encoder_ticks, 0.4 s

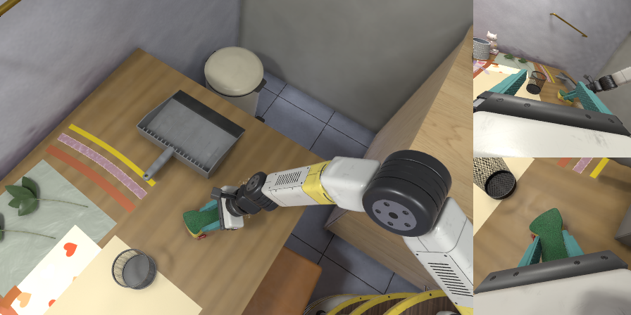R joints 20 53 0 95 75 16 60, 736 -268 28, 51 24 -83, 44 -90 1, 46. L joints 19 39 -2 134 118 78 11, 614 102 247, 76 -65 -7, -63 -75 20, 110. Camera 622 -62 1026, 8 -39 -92, -95 -31 4
2280,2656,2053,3127,2906,2233,2733,46,2264,2494,2022,3573,3393,2937,2175,110

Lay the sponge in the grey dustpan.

2306,2647,2107,3170,2960,2189,2659,43,2264,2494,2022,3573,3393,2937,2175,110
